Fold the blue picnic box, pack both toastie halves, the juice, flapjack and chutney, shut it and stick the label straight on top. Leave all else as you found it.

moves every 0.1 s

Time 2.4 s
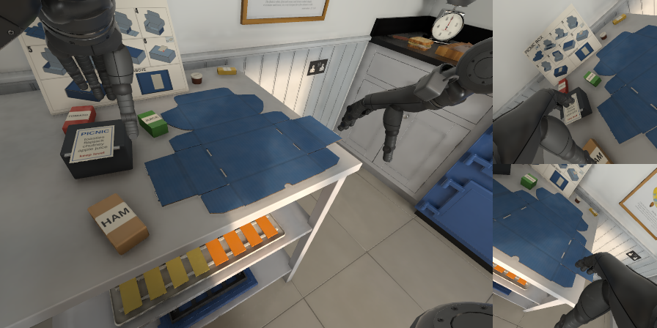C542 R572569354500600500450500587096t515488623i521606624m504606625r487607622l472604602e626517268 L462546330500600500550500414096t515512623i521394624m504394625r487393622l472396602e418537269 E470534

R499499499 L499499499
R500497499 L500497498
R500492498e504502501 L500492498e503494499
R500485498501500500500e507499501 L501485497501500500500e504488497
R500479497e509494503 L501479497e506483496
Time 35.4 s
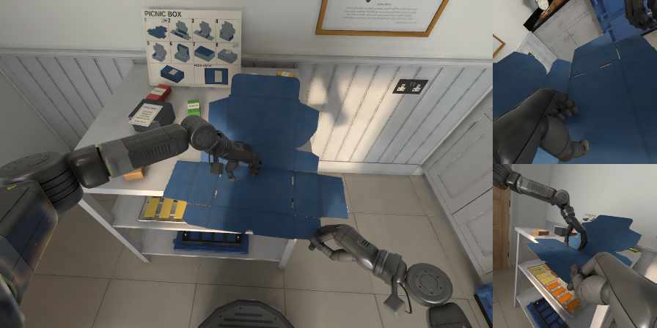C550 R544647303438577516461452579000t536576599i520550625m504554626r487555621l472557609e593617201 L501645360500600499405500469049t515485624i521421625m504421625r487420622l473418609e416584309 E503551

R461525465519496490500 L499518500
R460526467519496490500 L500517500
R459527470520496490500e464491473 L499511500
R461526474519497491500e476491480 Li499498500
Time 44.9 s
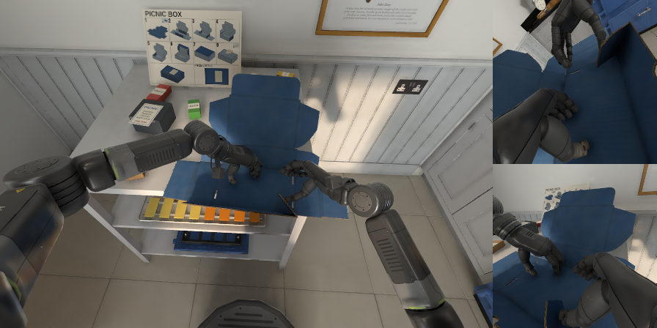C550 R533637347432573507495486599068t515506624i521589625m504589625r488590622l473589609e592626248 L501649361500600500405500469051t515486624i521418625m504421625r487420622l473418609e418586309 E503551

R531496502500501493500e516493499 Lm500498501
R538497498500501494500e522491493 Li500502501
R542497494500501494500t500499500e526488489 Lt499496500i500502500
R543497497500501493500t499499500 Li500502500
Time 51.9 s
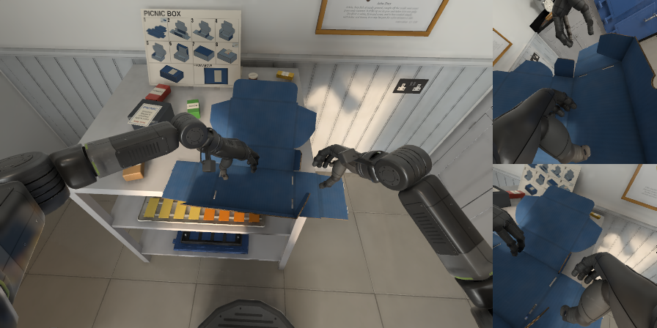C550 R554629349462592503497495600055t515512624i521582625m504582625r488582622l474583611e611611259 L497641359504600499406503465072t514493624i520409626m504405625r487410622l472409608e410582307 E503551

R440499499498503487500t500499500i500499500r500499500l499501499 L456482488497484485500m500506500
R441506499498503487500t500505500i500496500m500498500r500499500l499502498 L452488487497482484500m500503500
R443512501498503487500t501516498i500490499m500494499l499500499 L452491487496482484500
R447517503498503487500t500499500i500500501m500499500 L453494486496482484500
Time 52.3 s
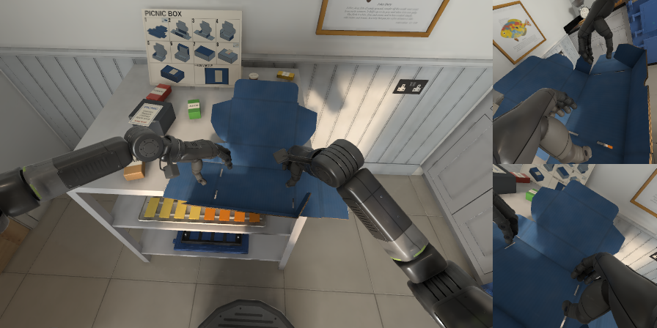C550 R530632350481598501501499600037t515523624i521574625m504578625r488580622l473583609e594617273 L479635354527596499422522442070t515495624i521410626m504410625r487410622l472409608e392582292 E503551

R451521504498503487500t500495500i500503500m500501500 L454497484496482484500e462491455
R466526503498502491500 L456500480496483484500
R484530500 L458503476496483484500
R498528499i500501500 L464505474496484485500
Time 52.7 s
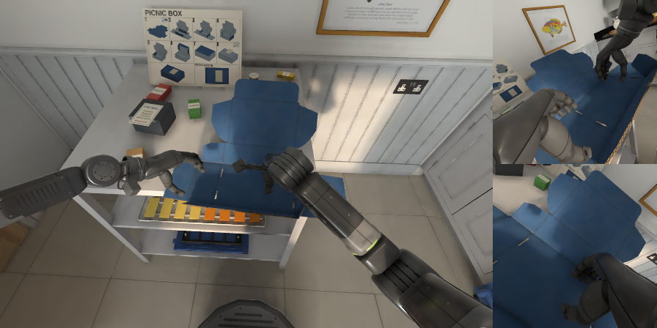C550 R519643351492600499504501600049t515515624i521579625m504580625r488580622l472582609e580619279 L462635346548588503444533424070t515495624i521410626m504410625r487410622l472409608e379579273 E503551

R502521498 L472506474496486487500
R502514499 L479507476497487489500
R502512500 L483507477497488490500
R501511500 L485508477497490491500
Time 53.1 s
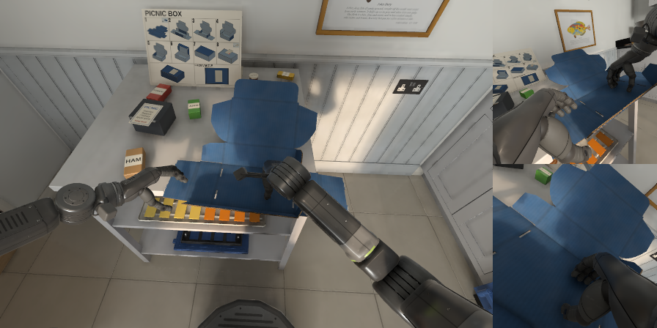C550 R519649351491600500504501600049t515515624i521579625m504580625r488580622l472582609e580621276 L454638337560580509464537414070t515495624i521410626m504410625r487410622l472409608e374579257 E503551

R501510499 L488507477498491492500
R501509498 L492505483499493494500
Rm500501502
Rt500499501 L500501500
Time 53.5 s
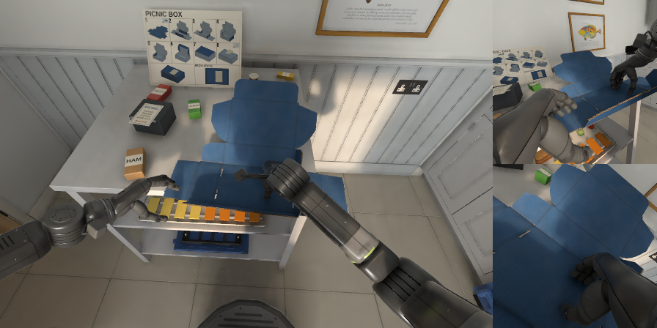C550 R519649352491600501504499600049t515515624i521579625m504579624r488580622l472582609e580621276 L451639332564576514473539412070t515495624i521410626m504410625r487410622l472409608e374583246 E503551

R501509499
Rm499501502
R501509498
hold
Rt501499500m500503502 L502500502
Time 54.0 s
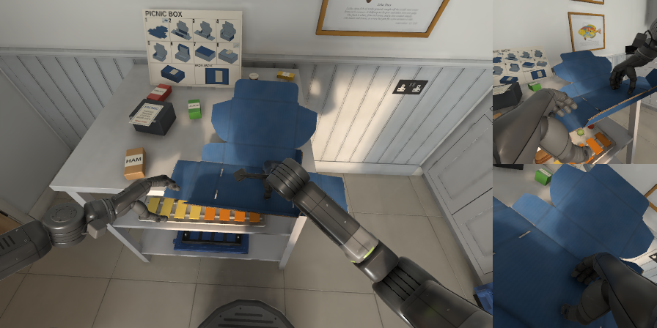C550 R519649352491600501504499600049t514515625i521579625m504578625r488580622l472582609e580621276 L451639332564576513473538412070t515495624i521410626m504410625r487410622l472409608e374584246 E503551

hold
L502500502
hold
hold
Rt501498500m500504503
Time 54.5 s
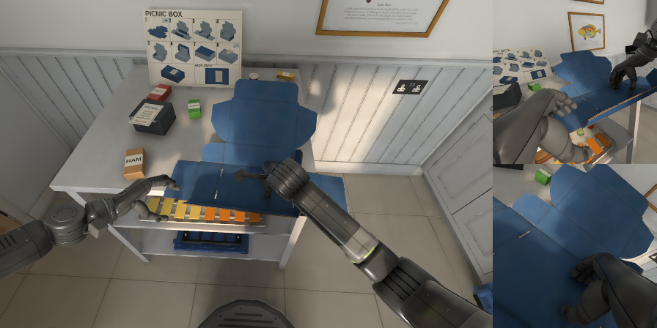C550 R519649352491600501504499600049t514515624i521579625m504578625r488580622l472582609e580621276 L451640333564576513473538412070t515495624i521410626m504410625r487410622l472409608e374584246 E503551

Le501503498
R501509498498500500500e502499499 Le503508494
Rm500505502 Le506513491
Rt502499500m501505502 Le508516489
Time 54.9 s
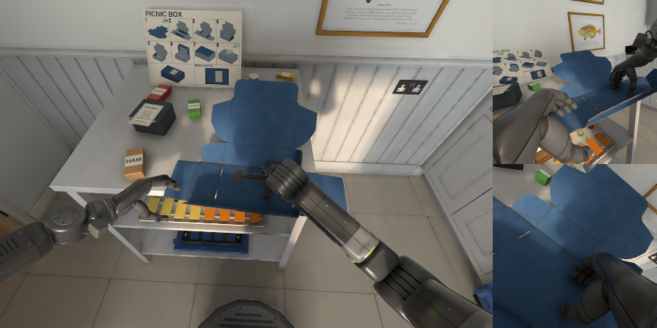C550 R519649352492600502504498600049t515514624i521579625m504578625r488580622l472582609e580621277 L451640333564576513473538412070t515495624i521410626m504410625r487410622l472409608e375586244 E503551

Rm501506502 Le510520487
Rm501506503 Le513523485
Rt501499501m500506503 Le516526484
Le521530483
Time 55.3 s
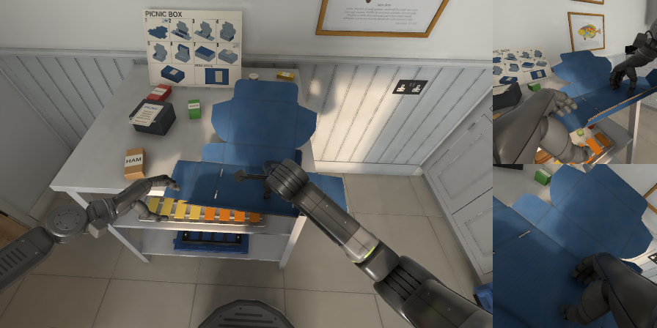C550 R519649352492600502504498600050t516514624i521579625m504578625r488580622l472582609e580621277 L451640333564576513473538412070t515495624i521410626m504410625r487410622l472409608e380595239 E503551

Rm500507503 Le526534482
Le532537483
Le536537486
Le541538488
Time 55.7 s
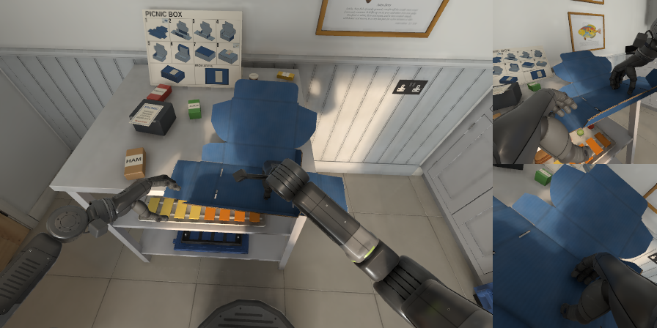C550 R519649352492600502504498600049t515515625i521579625m504578625r488580622l472582609e580621277 L451640333564576513473538412070t515495624i521410626m504410625r487410622l472409608e392609232 E503551

Rm500507502 Le536530493
hold
Rm500508502
Rt500498499
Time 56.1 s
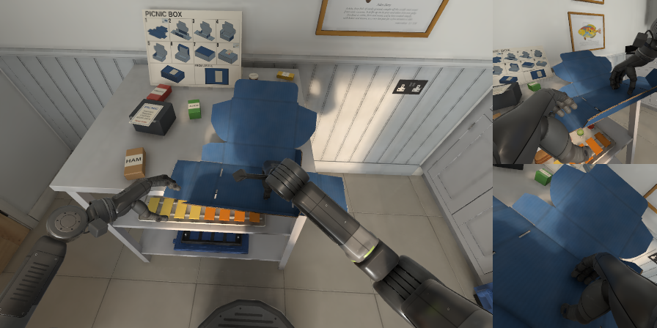C550 R518649352492600502504499600049t515515625i521579625m504579625r488580622l472582609e580621277 L451640333564576513473538412070t515495624i521410626m504410625r487410622l472409608e401616230 E503551

hold
hold
Rt500498500 L517503501499500500500
L531506502
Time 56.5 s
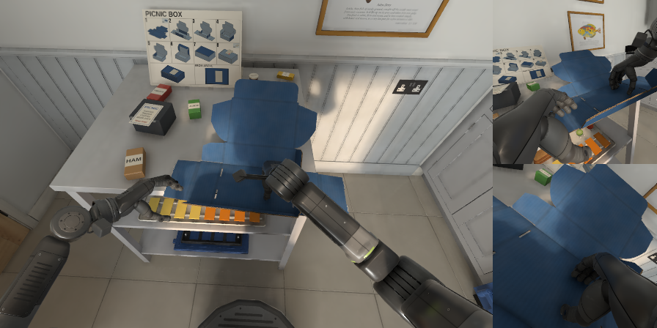C550 R519649352492600502504498600050t515514624i521579625m504579625r488580622l472582609e580621277 L453640333564576513473538411070t515495624i521410626m504410625r487410622l472409608e401617231 E503551

L535505509497500500500
Rm501508503 L527500518496501500500
Rt500499501 L516495529495501499500
L510492537494501498500
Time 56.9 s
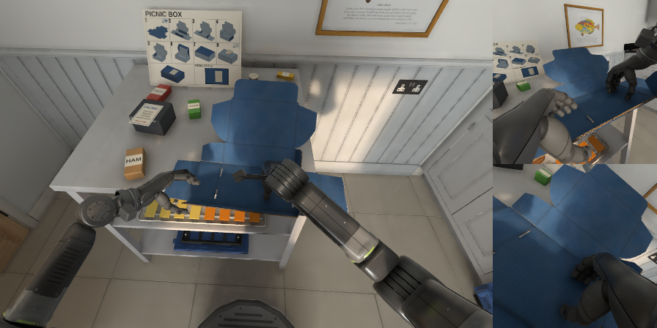C550 R518649352492600502504498600050t515514624i521579625m504579625r488580622l472582609e580621277 L463641339565576509472534410070t515495624i521410626m504410625r487410622l472409608e404620240 E503551

Rm500509503 L512490540491501498500e510503549
L518490537489501499500e513501550
Rt500499500 L527491528489501501500
L534494518491500502500
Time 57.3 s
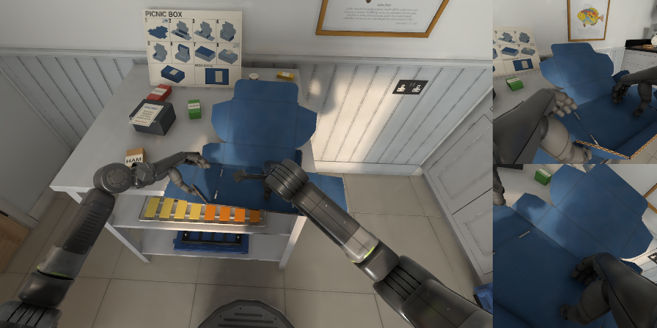C550 R519649352492600502504499600050t515514625i521579625m504579625r488580622l472582609e580621277 L472637352566575496471520406072t514497624i521410626m504410625r487410622l472409608e409621258 E503551

L540498508492500501500
L541501501494500500500
Rt499500500 L538508492495500497500t501498500
L533512485497500494500t502498500
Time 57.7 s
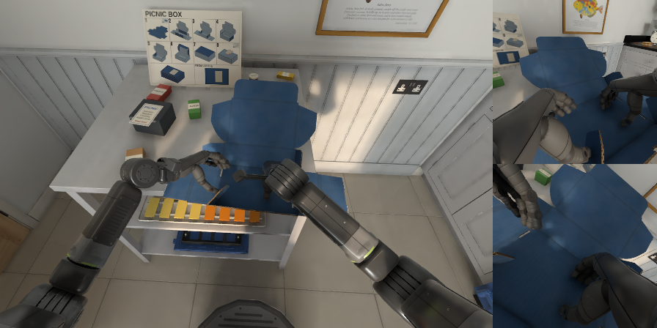C550 R518649352492600502504499600050t515514625i521579625m504579625r488580622l472582609e580621277 L485637352566574490471513405071t514496624i521410626m504410625r487410622l472409608e416623265 E503551

L523513485498501494500
Rm501510502 L513508491
Rt500501499 L506504497
Lt501501501
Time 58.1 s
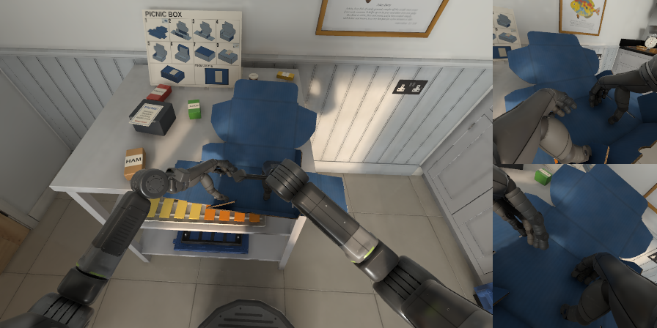C550 R518649352492600502504499600050t515514624i521579625m504579625r488580622l472582609e580621277 L491641348570570488471514405069t515494624i521410626m504410625r487410622l472409608e419625261 E503551

Rm501510503
hold
L500500501t500501500
R501509499
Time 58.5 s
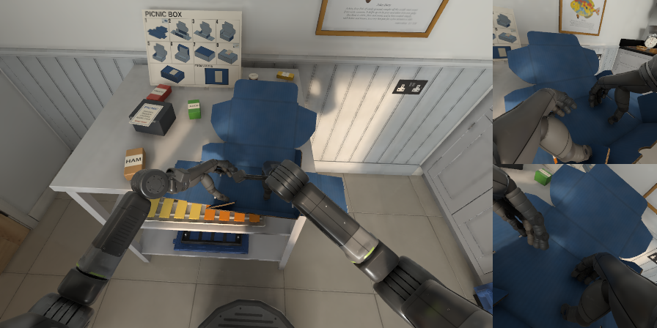C550 R518649352492600502504498600050t515514624i521579625m504579625r488580622l472582609e580621277 L491641348570570488471514405069t516495625i521410626m504410625r487410622l472409608e419625261 E503551

Rt499500501 Lt500502499
Lt499502499
Rm500510503
Rm500510503
hold
L499500502
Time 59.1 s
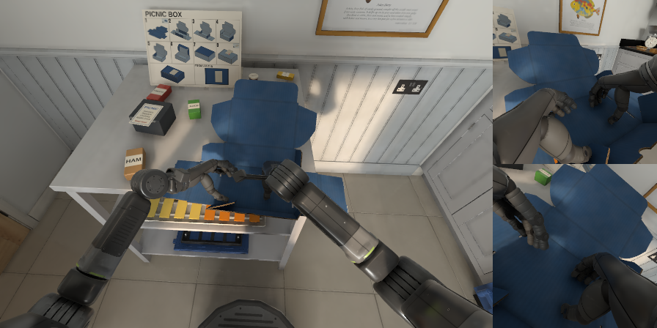C550 R518649352492600502504499600049t515515625i521579625m504580625r488580622l472582609e580621277 L491641348570570488471514405070t515496624i521410626m504410625r487410622l472409608e419625261 E503551

L493496507500499502500
L486492512501499504500
Rt499499500 L477488516502499506500
L471488517502499507500t499501500
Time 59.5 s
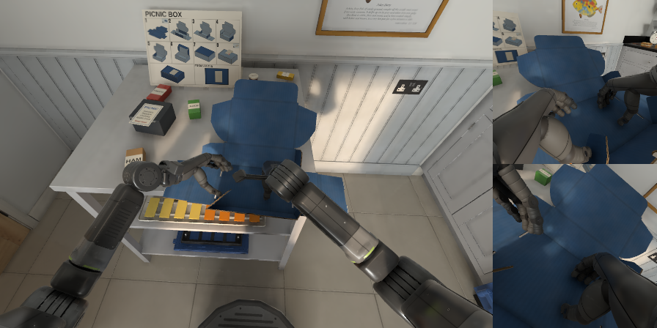C550 R518649352492600502504499600049t515515625i521579625m504580625r488580622l472582609e580621277 L486638351567574490471513405071t515496624i521410626m504410625r487410622l472409608e417624264 E503551

L464490513502499507500
L461494508502499506500t500499500
Rt499499500m500510503 L460497508501499506500
L461498515501499507500
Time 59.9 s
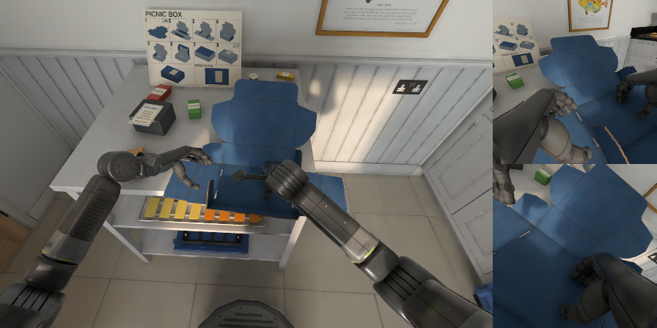C550 R518649352492600502504498600050t515515625i521579625m504579625r488580622l472582609e580621277 L469636355559580493471513405070t515496624i521410626m504410625r487410622l472409608e408619265 E503551

L462498528500499511500
L465499539499499514500
Rt499498500 L477505543500499512500
L488512542501499508500
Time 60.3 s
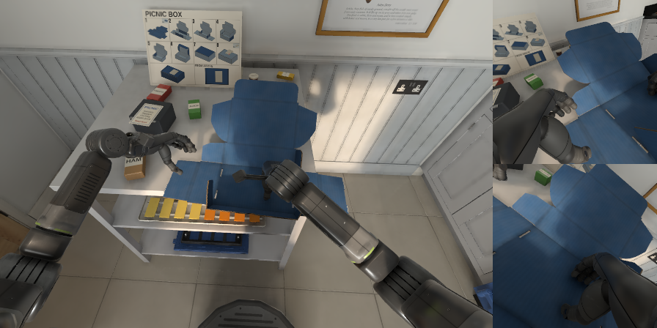C550 R518649352492600502504498600050t515514624i521579625m504579625r488580622l472582609e580621277 L456637370547588494471508405070t515496624i521410626m504410625r487410622l472409608e406612275 E503551

Rt500498500 L497517539501499505500
L498517539501499505500
L499517539502500505500
Rm501511503 L500516536502500505500
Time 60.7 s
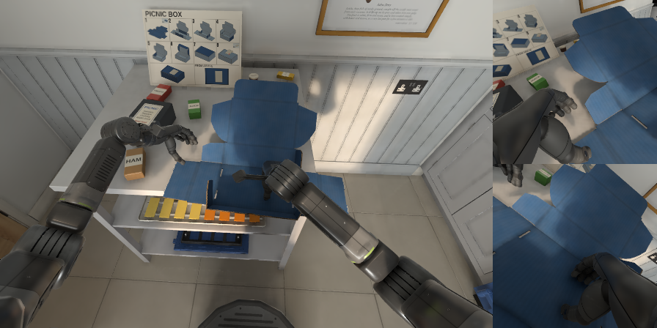C550 R518649352492600502504498600050t515514624i521579625m504579625r488580622l472582609e580621276 L455643383542591494471508405070t515496624i521410626m504410625r487410622l472409608e413609287 E503551

Rt500499500 L508513526502499504500
L517509514
L526505498
L528501486500500500500
